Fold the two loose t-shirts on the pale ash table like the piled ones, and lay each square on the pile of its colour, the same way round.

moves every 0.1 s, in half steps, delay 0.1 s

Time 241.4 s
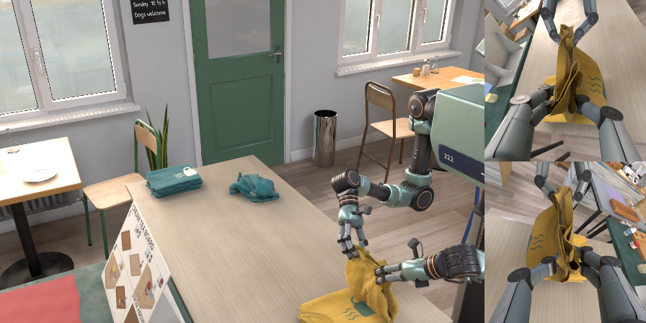C525 R576706523501562422420454462003t500491643i512511645m488511645e643699597 L588706496440562550580547537004t500510643i512489645m488490646e689699497

R485504492503502496500 L485504492503500496500
R494500497 L494502497
hold
hold
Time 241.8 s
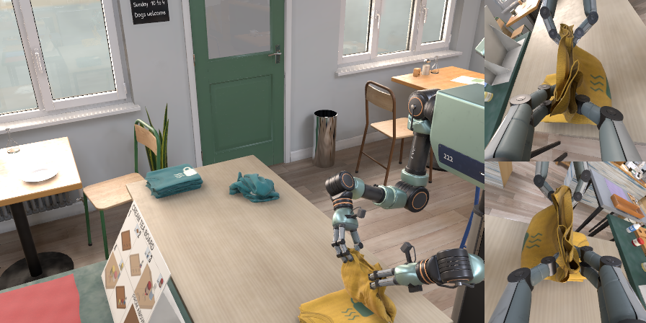C525 R573707522502564423418456462003t500491643i512511645m488511645e641699596 L585707494442563551581544538004t500510643i512490645m488490646e687699495

hold
hold
hold
hold
R491506496501500497500 L491504496502500495500
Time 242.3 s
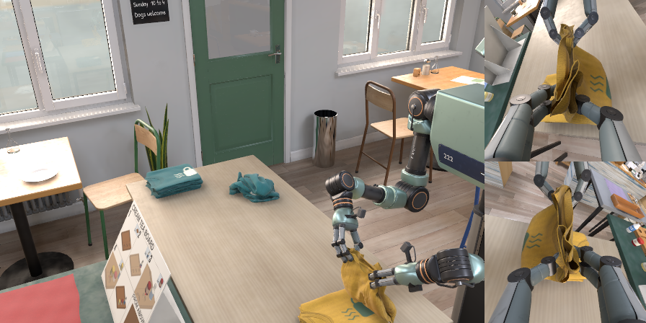C525 R573707522502564423419456462003t500491643i512511645m488511645e641699596 L585707495442563551581544538004t500510643i512490645m488490646e687699496

R481512490503500494500 L481512490503500492500
R469518485504500491500 L471518484504500491500
R466520482505500488500 L466522482505500488500
R463524481507500487500 L462524479507498487500
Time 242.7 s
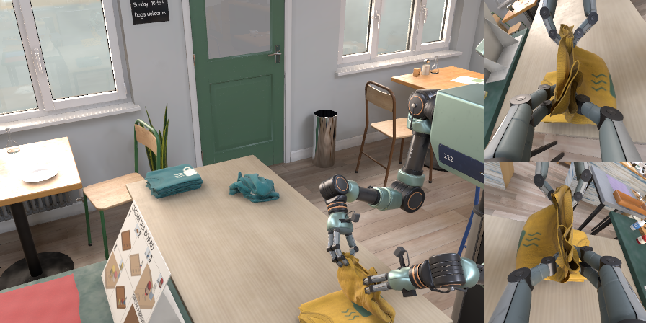C525 R567711519506565425416462461003t500491643i512511645m488511645e634697593 L580711492446566553584538539004t500510643i512490645m488490645e680698492

R462526479506500486500 L462526479507498487500
R460530480508500485500 L461530478506500486500
R458532481508500485500 L459534479506500486500
R457536479508500485500 L459536479507500483500
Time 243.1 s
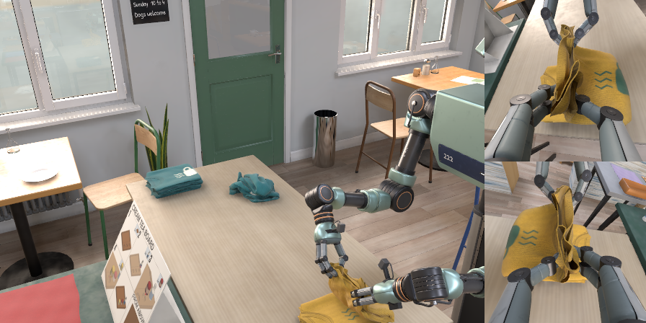C525 R559717515514568428413474459003t500491643i512511645m488511645e622693589 L571717487453568556587527541004t500511643i512490645m488490645e670694486

R460538480508500485500 L460538480507500483500
R462538484508500485500 L463538481507500483500
R466538486508500485500 L467538484508500485500
R470536486509502486500 L470534486506498486500
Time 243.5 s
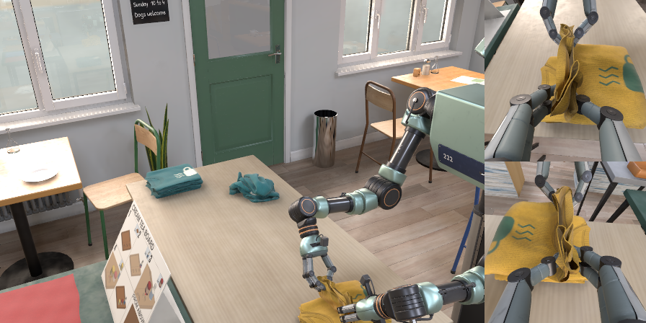C525 R551726511522570432411486457003t500491643i512511645m488511645e610687585 L563726484461570560590514542004t500511644i512490645m488490645e659688481

R476534488507502487500 L474534489505498488500
R481530490506500490500 L482530491505500488500
R483524493504500491500 L486524491504500491500
R491512496 L491512496
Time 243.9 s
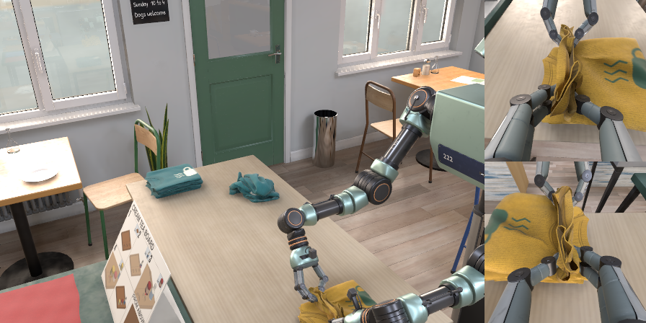C525 R546733509528570435410496457003t500491643i512511645m488511645e601679581 L559733481467570563591504542004t500511644i512490645m488490645e650681477

R498504501
L503500501
hold
hold
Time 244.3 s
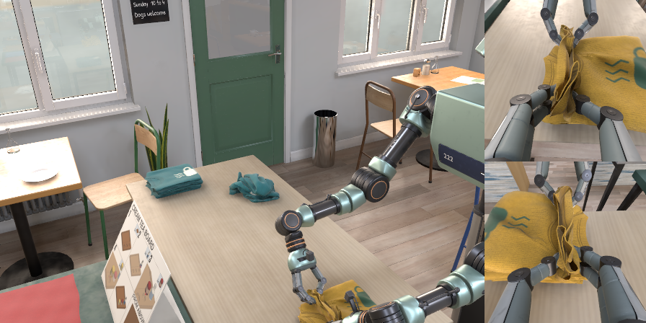C525 R546733509528570435410496457003t500491643i512511645m488511645e600678581 L558733481467570563590504543004t500511643i512489646m488490645e649681477

hold
hold
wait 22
R493496499501500502500 L495498496
R485492497500500504500t500511495i500490496m500490496 L490494494497500504500t500487493i500511495m500510495
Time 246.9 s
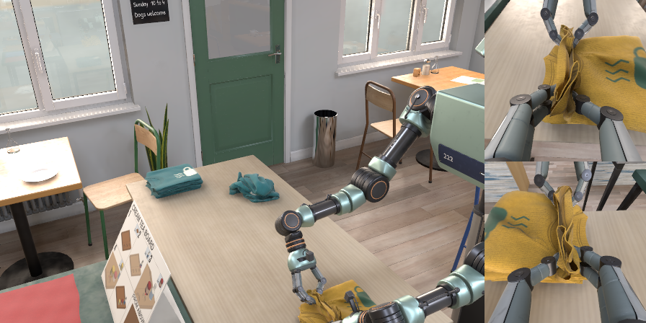C525 R546733509528570435410497457003t500491643i512511645m488511645e600678581 L558733481467571563590504543004t500511643i512489646m488490645e649680476

R485490497497500508500t500498500i500501500m500501500 L487494493497500506500t500500499i500499499m500499499
R492494497496500509500t500491502i500507501m500506501 L494496497496500509500t500507502i500494501m500493501
R496494500496500509500t500485502i500513501m500512501 L496494497496500509500t500514502i500487501m500486501
R497494499496500509500t500489502i500509501m500509501 L497494499496500509500t500510502i500492501m500491501
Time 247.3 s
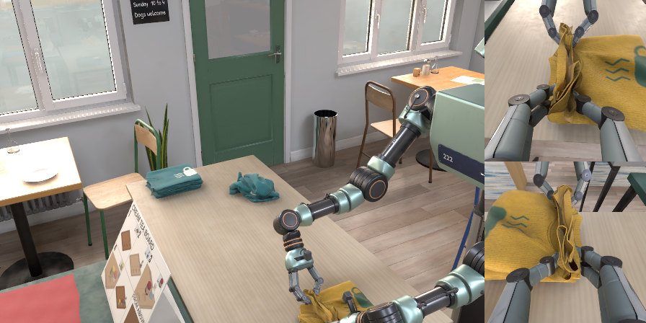C525 R542732508525571434410491457012t500485644i512515646m488514646e600678581 L556733480464570561590509542012t500515644i512485646m488486646e649681476

R499494498496500509500t500485502i500510501m500510501 L497494499496500509500t500515501i500489500m500489500
R498496496496500509500t500495500i500504500m500505500 L498496501496500509500t500510500i500496500m500496500
R496494497496500509500t500494500i500507500m500507500 L497494499496500509500t500514500i500493500m500493500
R497494499496500509500i500504500m500504500 L497494499496500509500i500496500
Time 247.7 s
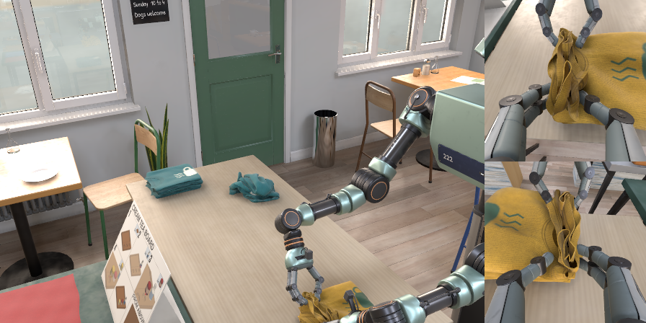C525 R541731507520570432411484458035t500472646i512525647m488525647e601679582 L554732479460570559589516542037t500529645i512475647m488475646e651682477

R494496497496500509500t500497500i500504500m500504500 L494496497496500509500t500508500i500495500m500495500
R488496495496500509500t500497500i500503500m500503500 L488496495496500509500t500505500
R486496494495500507500t500498500 L486496494496500509500t500503500m500498500
R486496494496500509500t500498500i500502500m500502500 L485496492496500509500t500498500i500503500m500503500
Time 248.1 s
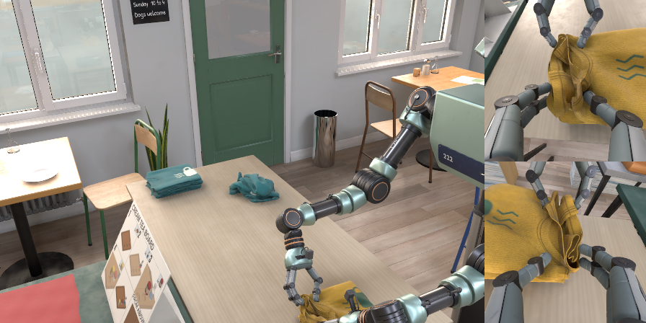C525 R539731506516569430412478458043t500469645i512529647m488529647e601679582 L552731478456569557588522541051t500538645i512470647m488470647e651682477

R486498494496500509500 L485496492496500509500t500491499i500507499m500506499
R486496491494500510500t500498500i500502500m500502500 L486496494496500509500t500485498i500511498m500510498
R485496492496502509500 L486496494496500509500t500486498m500509498
R487494493496500509500t500498500i500502500m500502500 L486496494496500509500t500492499m500506499
